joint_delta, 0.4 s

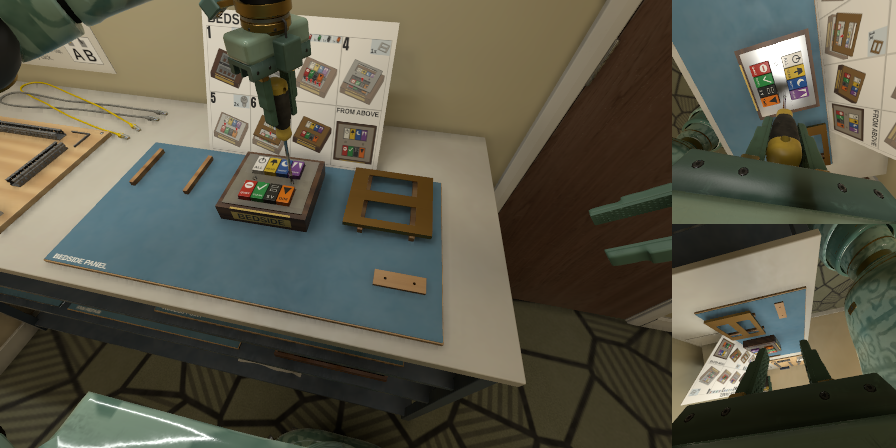R joints 49 69 -22 120 -93 101 104, 398 -236 221, 0 71 -71, -100 -1 -1, 44. L joints 111 32 -92 79 141 -120 -29, 562 191 213, -1 -1 -100, 89 -46 -1, 33. Torso joints 295. Base. Head 12 52. Camera 157 15 473, 60 13 -79, 21 -98 0

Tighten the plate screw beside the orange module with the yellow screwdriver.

L572499385509515607958487 B500500500
